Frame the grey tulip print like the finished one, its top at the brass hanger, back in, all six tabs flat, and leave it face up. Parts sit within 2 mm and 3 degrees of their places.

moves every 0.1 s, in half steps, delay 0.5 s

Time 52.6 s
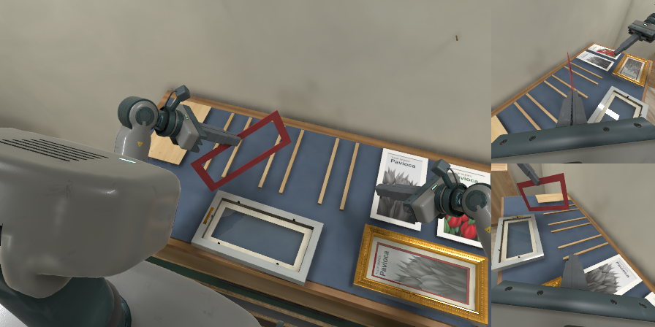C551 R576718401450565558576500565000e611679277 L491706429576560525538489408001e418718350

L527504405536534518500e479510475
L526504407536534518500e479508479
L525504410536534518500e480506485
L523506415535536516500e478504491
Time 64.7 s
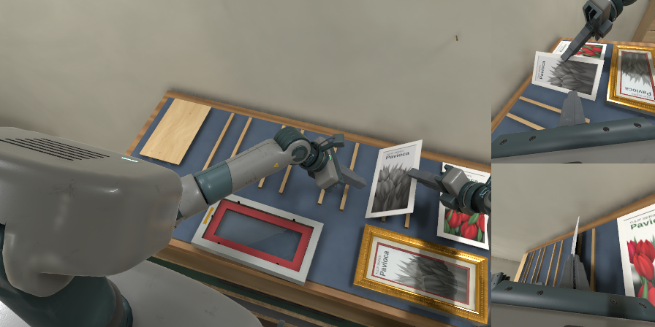C551 R605734426460553574562576479002e602685297 L571734417574567508511500401000e446696371

R496434493506486484500 L416486519e434520510
R494420492508484480500 L388482526
R491426491508482480500 L368480531499500498500
R488438490508484480500 L358478533
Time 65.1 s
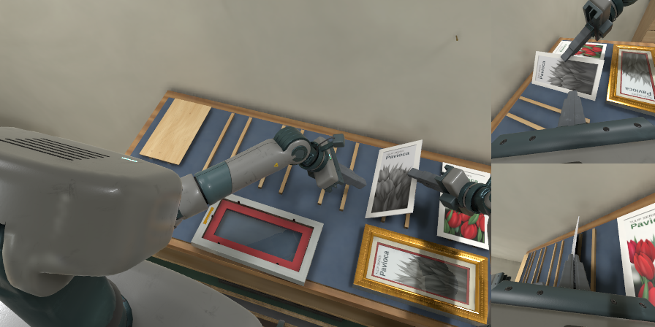C551 R605734426459553575561576479001e602685297 L571734417574567508511500401000e446696371

R481452489509484482500 L358478533
R473462486509484482500 L358478533
R465468484509484482500 L358478533e386504509
R455470482509482482500 L358478533499500498500
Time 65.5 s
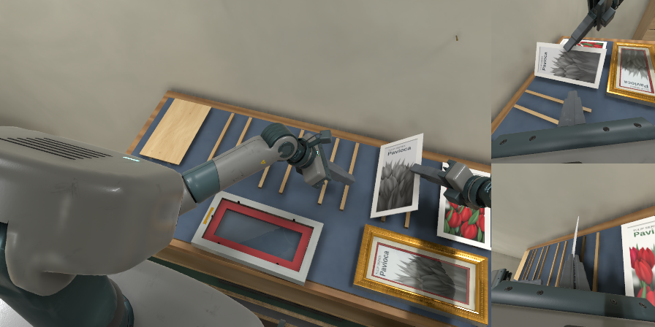C551 R605727425459554573567572484001e605682295 L562733420574567508511500401000e438699373

R448470481510482480500e503502483 L357478534
R443470479510482480500 L357478534501500497500
R436472478510480480500 L358478533
R432474475510480480500 L358480533
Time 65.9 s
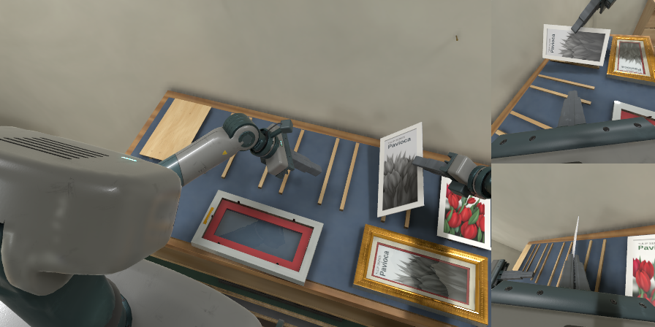C551 R603718424458555572575565494001e608678293 L540730425574566509511500401000e419701375

R425476474511478477500 L358478533
R422476473513478476500 L357480534e401478493
R414476470512478474500 L357478534499500498500
R409478469512476474500 L358478533
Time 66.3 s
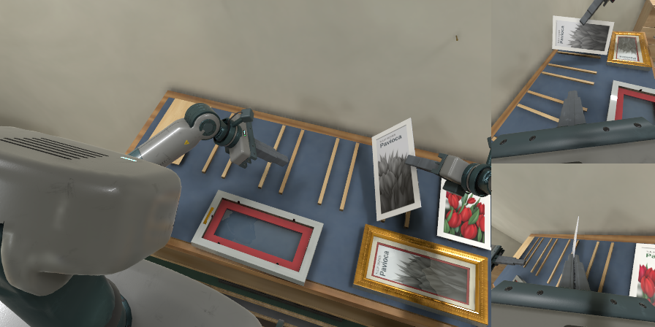C551 R596714421458556571582557504001e609678289 L518727431575566509512500401000e400701376

R403478465514474473500 L358478533
R396480464515472471500 L358478533
R389482463516470468500 L365478533
R383484461516468465500 L374480530
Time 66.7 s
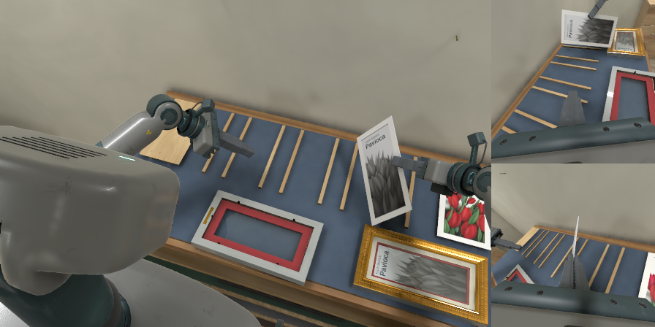C551 R586711418457557570587546516001e610677285 L496724437575565509512500401000e383698375

R382490459518468464500 L398484523502498499500
R384494459518468464500 L424488517
R383498457518468464500 L453492509
R382498455518468464500 L478496504500500500500
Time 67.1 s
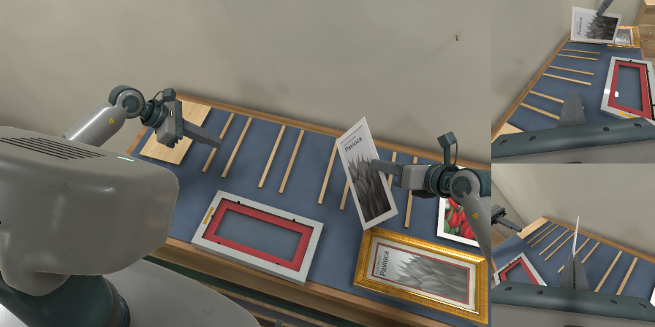C551 R571708413457559568590531531001e611677283 L474720442576565509512500401000e368693373

R380500454518468464500
R377502453518466464500
R374502452518466464500
R377500453518466464500
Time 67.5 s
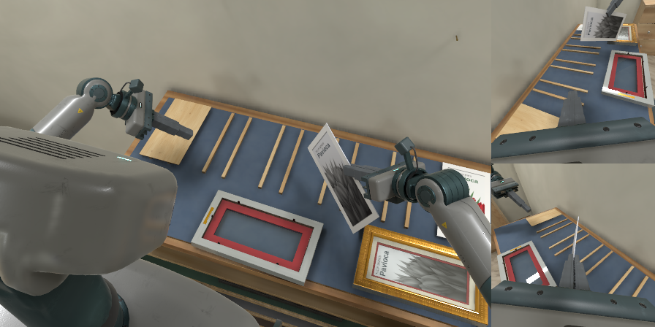C551 R553706407457561566587510548001e610678283 L457718447576564509512500401000e357689371

R379502452517468463500
R382502455516468463500
R390504458516468463500
R402506463516468465500
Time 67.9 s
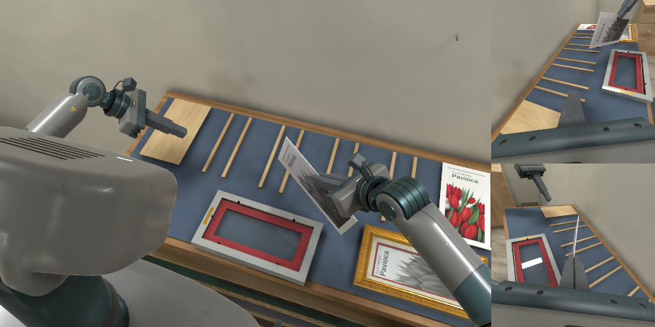C551 R535707400458564565578488562001e607682286 L454718447576564509512500401000e356688371

R427510469516468468500e469510546
R452516479515472471500e484500535 L499496498
R476532487510476475500
R489548492508482480500
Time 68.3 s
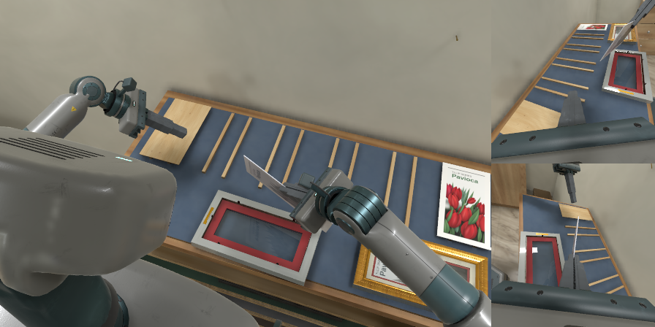C551 R516707393460566564561467572001e601688294 L454718447576565509512500401000e356688371

R497546495506488486500
R501538497
R501522497
R501512497 L501498497
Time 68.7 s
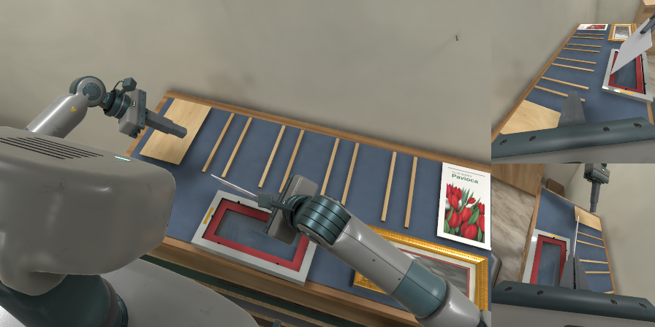C551 R502709389462568563541451577001e595690301 L454718447576564509512500401000e356688371

R501506497
hold
hold
hold
